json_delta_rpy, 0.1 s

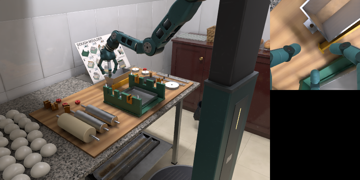R 618 61 122, 0 0 -100, -86 -51 0, 58, tips 0 -37 152, 33 19 152, -32 19 152. Base. Camera -453 818 644, 66 -60 -44, -68 -74 -1

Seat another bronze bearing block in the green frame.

{"arm": {"position": {"x": -0.3, "y": 0.5, "z": 0.1}, "grip": 0.40}, "base": {"forward": 3.5, "left": 0.1, "turn_left": 2.6}}
